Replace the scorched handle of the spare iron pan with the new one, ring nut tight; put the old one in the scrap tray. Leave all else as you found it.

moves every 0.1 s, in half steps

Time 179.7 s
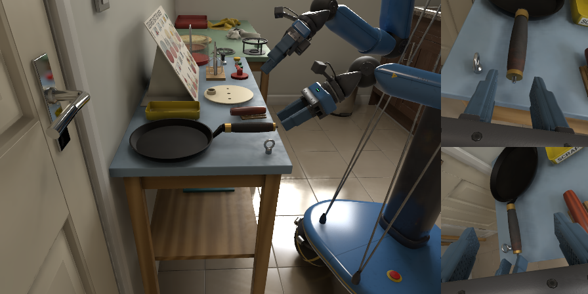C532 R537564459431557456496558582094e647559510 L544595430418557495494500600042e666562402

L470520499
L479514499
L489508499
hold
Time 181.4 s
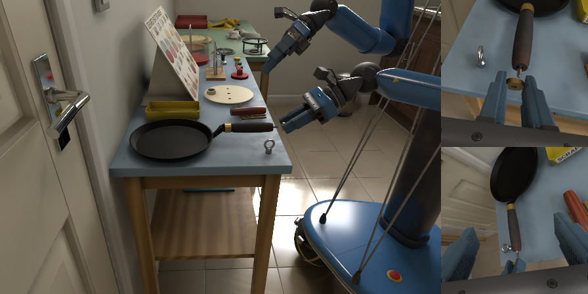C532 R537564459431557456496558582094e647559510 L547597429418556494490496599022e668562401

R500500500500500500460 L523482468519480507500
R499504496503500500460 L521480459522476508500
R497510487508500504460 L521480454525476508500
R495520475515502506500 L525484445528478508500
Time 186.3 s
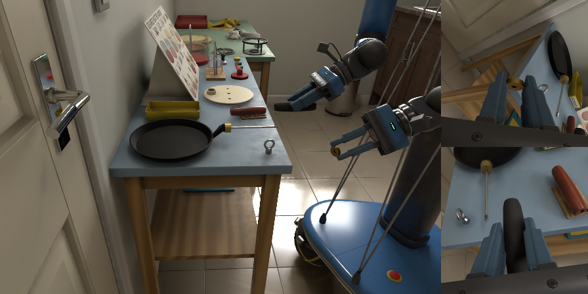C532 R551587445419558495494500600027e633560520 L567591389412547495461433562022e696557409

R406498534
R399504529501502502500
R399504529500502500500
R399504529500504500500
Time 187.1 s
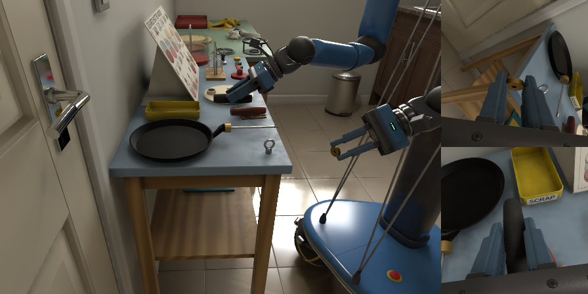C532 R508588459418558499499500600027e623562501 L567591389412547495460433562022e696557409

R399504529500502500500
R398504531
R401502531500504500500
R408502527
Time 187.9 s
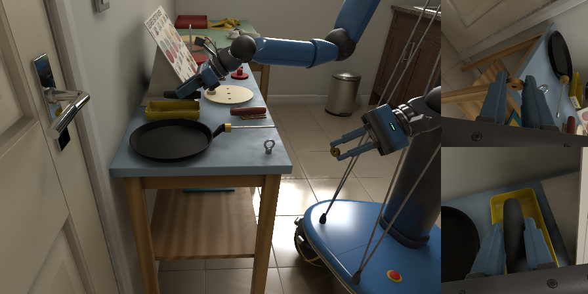C532 R473590470418558501502500600027e596557493 L566591389412547495460433562022e696557409

R496498501
hold
hold
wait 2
R500500497
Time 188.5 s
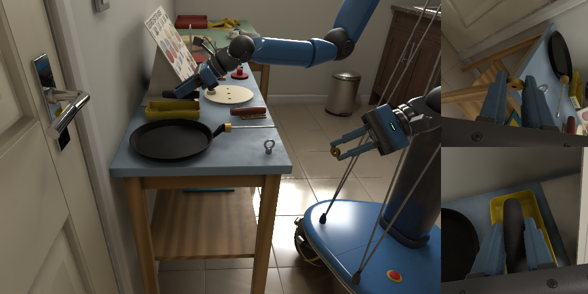C532 R472590470418558501502500600027e596557493 L567591389412547495460433562022e696557409

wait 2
R500498500
hold
R498500501
R494506502
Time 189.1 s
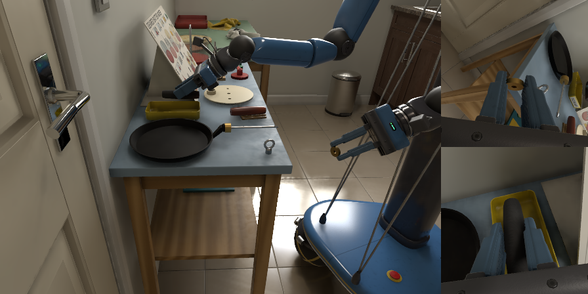C532 R471590470418558501502500600027e596557493 L567591389412547495460433562022e696557409

R490516503
R485528504498502501500
R485536504
R490538503
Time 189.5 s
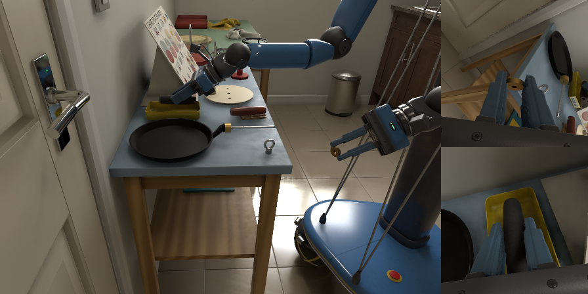C532 R469595470418557502502500600027e593556493 L567591389412547495460433562022e696557409

R494536502
R498530501
R500520500500500500511
R502510499
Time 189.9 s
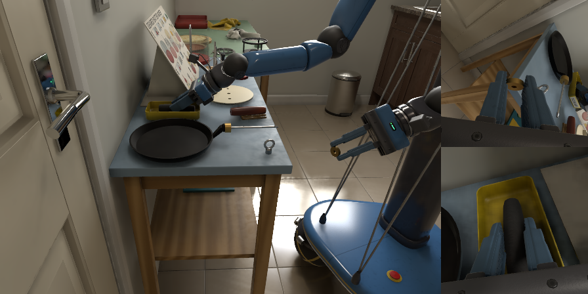C532 R468602471418557502503500600027e591555492 L567591389412547495460433562022e696557409

hold
hold
hold
hold
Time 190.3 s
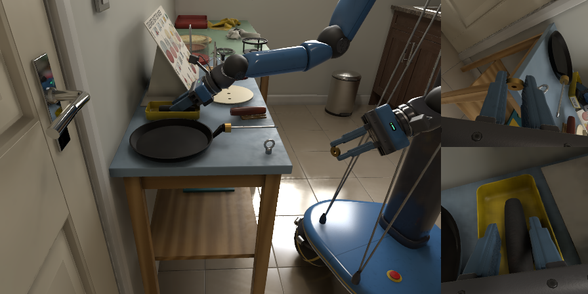C532 R468603471418557502503500600038e591555492 L567591389412547495460432562022e696557409

hold
hold
hold
R503488500
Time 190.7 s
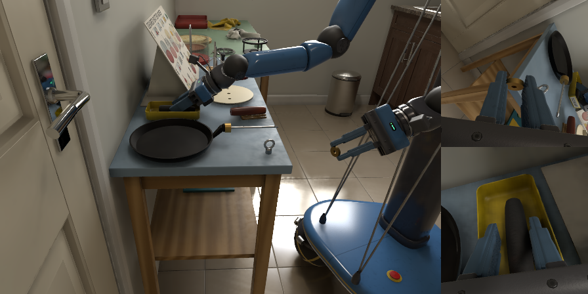C532 R468603471418557502503500600038e591555492 L567591389412547495460433562022e696557409

R511476501
R527458501500498500500
R545450501500496500507
R568464498500494500500
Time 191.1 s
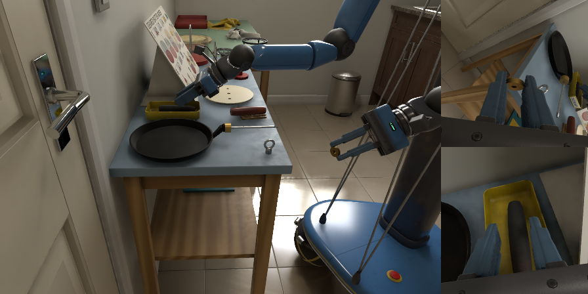C532 R473595471418557501501501600038e598558494 L566591389412547495460432562022e696557409

R591484497500492500500
R600496498501490502500
R601500496501488502500
R601500496500488500500
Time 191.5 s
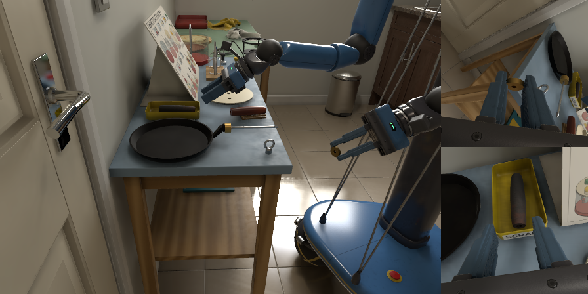C532 R494593470418557495494500600045e618562500 L567591389412547495461432562022e696557409

R601500496500490500500
R601502496500490500500
R600502498500490500500
R591500497500490500500
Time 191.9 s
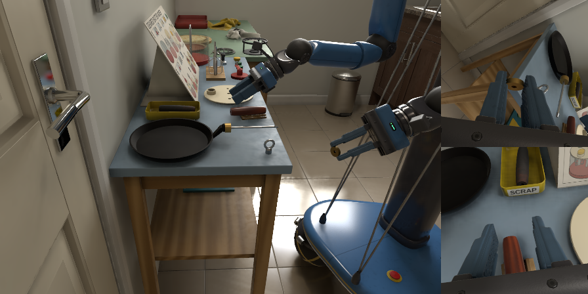C532 R514593470419557489487500599045e638561508 L567591389412547495461432562022e696557409

R581500497500490500500
R558500498
R536500499500496500500
R514502498
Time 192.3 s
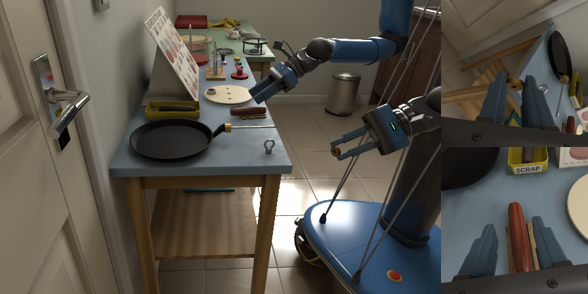C532 R530592469420557484481500598045e649558514 L567591389412547495461432562022e696557409

hold
hold
hold
R494510499
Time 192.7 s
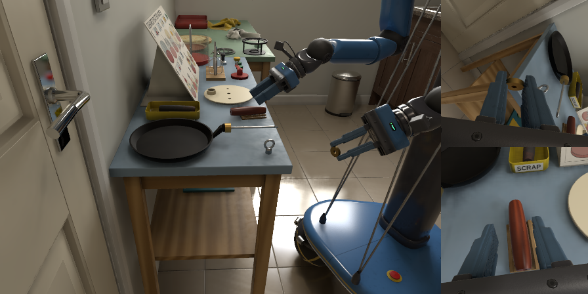C532 R530593469420557484481500598045e649558515 L567591389412547495460433562022e696557409

R486522499
R477532498
R472538497 L500500500
R476534496
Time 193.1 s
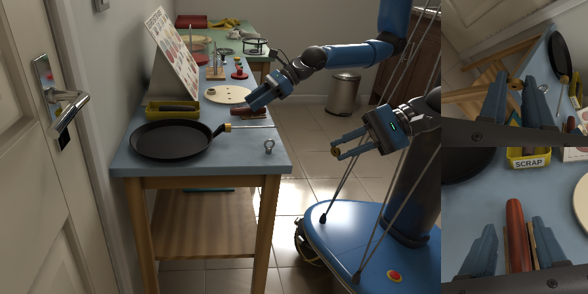C532 R526599469420557484481500598045e645559512 L567591389412547495460433562022e696557409

R483524496
R492512499
hold
hold
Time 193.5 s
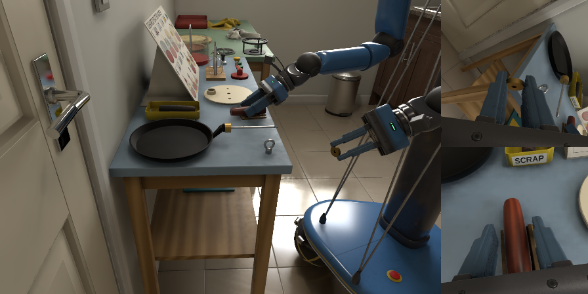C532 R523602468419557484481500598045e643560511 L567591389412547495460432562022e696557409

R503500500500500500460
R502500499500500500460
R500500500500500500460
hold
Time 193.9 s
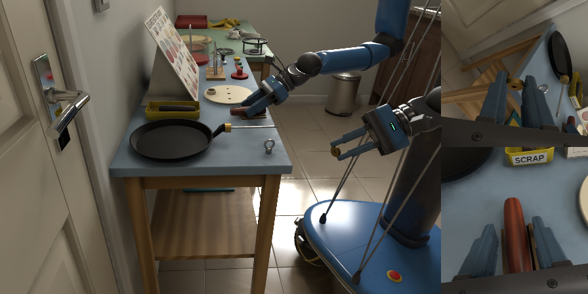C532 R524603468419557484481500598044e643560511 L567591389412547495460432562022e696557409

hold
R500500500499500498471
R500498500
R503486500
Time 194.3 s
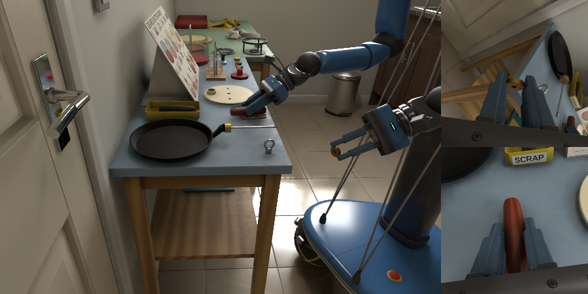C532 R524602468420558484481501598027e643560511 L567591389412547495460432562022e696557409

R507472499
R521452491
R537442479500502500500
R558460457500506500500
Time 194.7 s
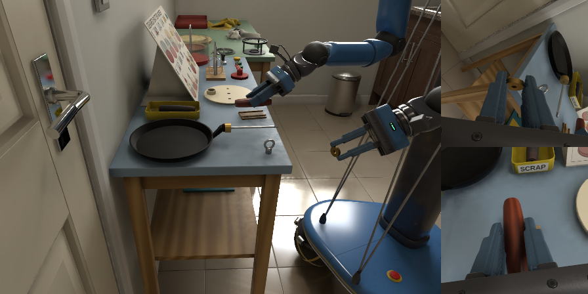C532 R528593466420558484481500598027e646559514 L567591389412547495460432562022e696557409

R571486438500508500500
R576496432500510500500
R576498429500510500500
R575500427500510500500
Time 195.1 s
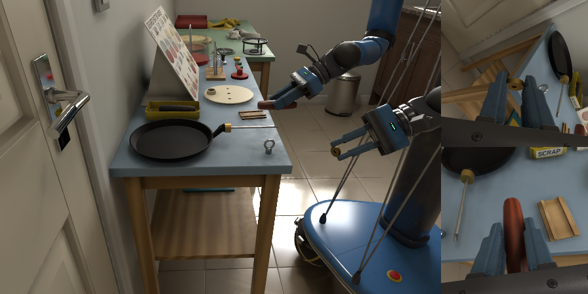C532 R545591452419557491489500599027e639559522 L567591389412547495460433562022e696557409

R572506427500508500500
R554516424500506500500
R534526425499504498500
R515526443
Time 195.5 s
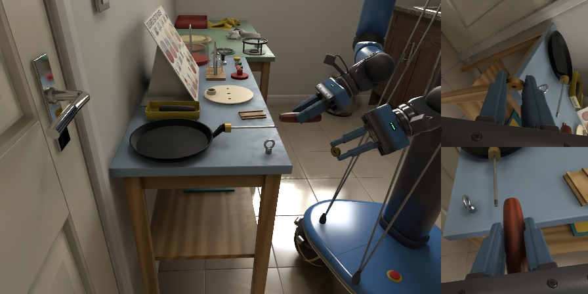C532 R557594436418557495494500600027e629561515 L567591389412547495460433562022e696557409

R505518465
R500508484
R501502494500500500500
hold
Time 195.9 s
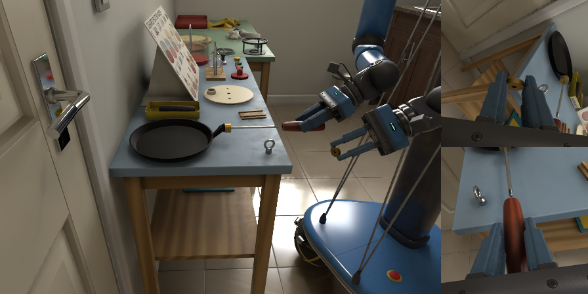C532 R557596431418557495494501600027e628562511 L567591389412547495460433562022e696557409

R500500500
R498500501
R490500501
R480500501502500499500
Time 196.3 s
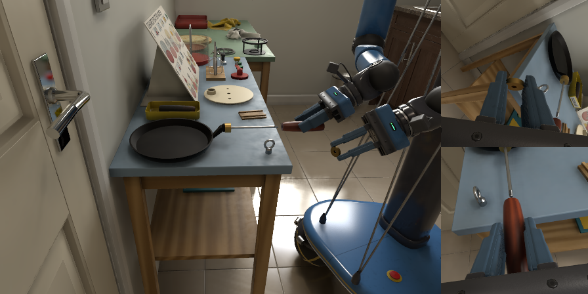C532 R556597431418557495494500600027e628562511 L567591389412547495460432562022e696557409

R476500502
R473500499
R465500498
R456500497
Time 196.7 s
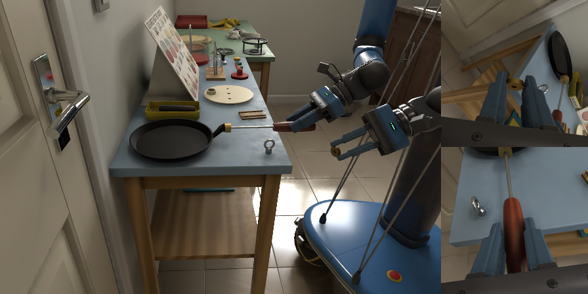C532 R550597431418558495494500600027e627562508 L567591389412547495460432562022e696557409

R442500496
R429500496
R424500496
R427500496
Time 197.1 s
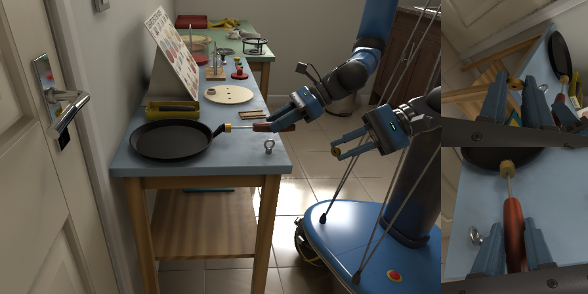C532 R535597430419558495494500600027e624562501 L567591389412547495460432562022e696557409

R436500496
R451500497
R465500498
R477500498500498500521
